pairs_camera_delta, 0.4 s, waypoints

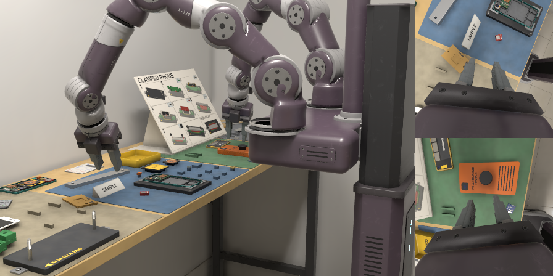R 99 -9 1944, 1 83 56, 95 16 -25, 42. L -244 63 1421, 13 72 69, 97 6 -25, 39. Base. Camera 455, 0 -98 -20

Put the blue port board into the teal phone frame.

R: position x=+44 y=+32 z=-28 rotation rx=+3.7 ry=+27.8 rz=-3.2 | L: position x=+1 y=+0 z=+0 rotation rx=+0.0 ry=-0.2 rz=-0.1 | base forward=+0 left=+0 turn_left=+0.0
